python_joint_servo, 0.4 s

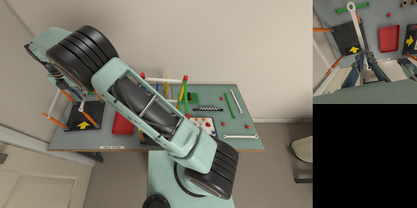R joints -60 53 -8 62 7 66 48, 383 531 258, 0 0 -100, 8 -100 0, 11. Torso joints 445. Base. Head 0 57. Camera -10 135 808, 54 0 -84, 0 -100 0
arm.servo_j([-1.052, 0.918, -0.132, 1.087, 0.115, 1.148, 0.845])
arm.gripper.move(0.011)
torso.move(0.445)
base.move(0.000, 0.000, 0.000)
head.move(-0.002, 1.002)

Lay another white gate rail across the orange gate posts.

arm.servo_j([-1.052, 0.929, -0.133, 1.083, 0.117, 1.141, 0.853])
arm.gripper.move(0.000)
head.move(-0.003, 1.000)
